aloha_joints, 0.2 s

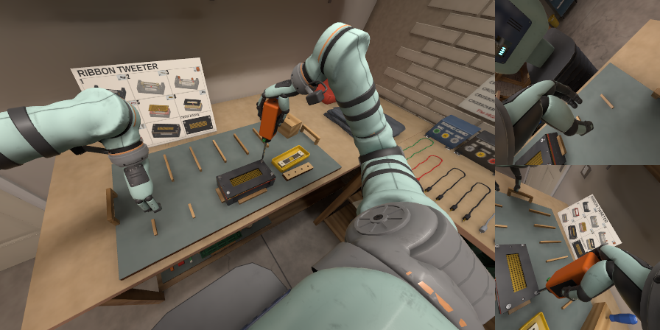R joints 35 66 14 124 124 -123 57, 425 -313 251, 2 0 -100, 88 47 1, 36, tips 13 13 104, 17 62 105, 3 62 106. L joints 99 38 -80 95 153 -109 -69, 412 37 138, 24 0 -97, 97 0 24, 37, tips 13 -15 104, 18 -64 105, 3 -65 106. Torso joints 235. Base. Camera 133 -44 515, 52 -37 -77, -51 -86 7
[1.723, 0.665, -1.389, 1.658, 2.673, -1.899, -1.211, 0.46, 0.013, -0.015, 0.104, 0.018, -0.064, 0.105, 0.003, -0.065, 0.106, 0.609, 1.144, 0.242, 2.167, 2.157, -2.141, 0.992, 0.45, 0.013, 0.013, 0.104, 0.017, 0.062, 0.105, 0.003, 0.062, 0.106, 0.235, 0.000, 0.000, 0.000]

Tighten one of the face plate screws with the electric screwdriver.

[1.723, 0.665, -1.389, 1.659, 2.673, -1.899, -1.211, 0.46, 0.013, -0.014, 0.105, 0.018, -0.064, 0.105, 0.003, -0.065, 0.105, 0.597, 1.135, 0.245, 2.170, 2.146, -2.139, 0.985, 0.26, 0.015, 0.040, 0.097, 0.017, 0.043, 0.100, 0.004, 0.050, 0.102, 0.235, 0.000, 0.000, 0.000]
